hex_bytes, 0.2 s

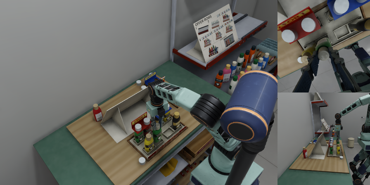R 40 1051 812, 0 100 0, 88 0 47, 29. Base. Camera 1239, -4 70 71, 100 6 0

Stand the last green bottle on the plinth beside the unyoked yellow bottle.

7FA80488480780C7F2FD5800800800
